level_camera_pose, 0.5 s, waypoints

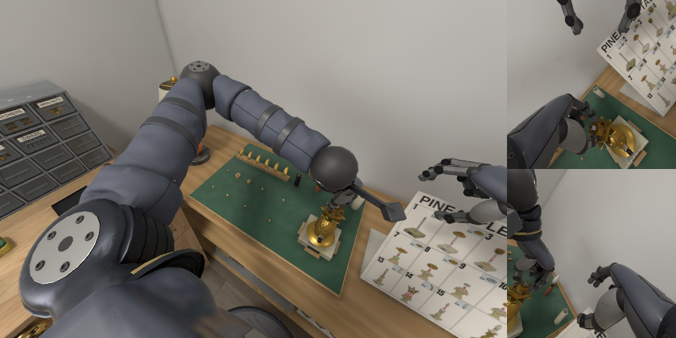R 360 285 212, -5 86 50, -8 -50 86, 59, tips 15 10 125, 24 83 125, 7 84 125, -10 40 66, -22 39 59. L 223 404 264, 0 100 0, -78 0 -62, 7, tips 6 -31 124, 25 -63 125, 7 -44 70, -10 -42 62, -21 -41 56. Base. Camera 612, 0 71 71, 100 0 0
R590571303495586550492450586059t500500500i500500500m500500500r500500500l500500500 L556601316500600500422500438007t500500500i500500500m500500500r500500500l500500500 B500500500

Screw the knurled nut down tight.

R590571303495586550492450586058t500501500i500499500m500499500 L556601316500600500422500438006t491499500i508500500
